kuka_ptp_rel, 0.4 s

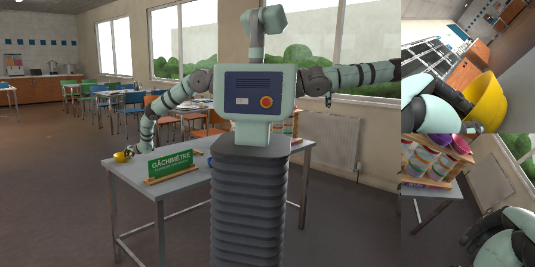R joints 34 97 -30 129 88 -71 73, 414 -339 372, 0 0 -100, 100 0 0, 26, tips 13 21 104, 18 59 105, 3 59 105. L joints 2 63 -48 48 -6 -49 158, 235 779 32, 14 46 -87, -25 -84 -48, 0, tips 13 -33 104, 18 -45 106, 5 -46 105. Torso joints 342. Base. Camera -1268 -148 621, 93 29 -25, 29 -96 -1

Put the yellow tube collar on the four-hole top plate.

R: PTP_REL {A1 -0.10, A2 0.12, A3 0.03, A4 0.01, A5 -0.02, A6 0.17, A7 -0.07}
R: GRIP(25.9)
L: PTP_REL {A1 -2.99, A2 4.62, A3 2.47, A4 10.31, A5 4.55, A6 -5.25, A7 -2.12}
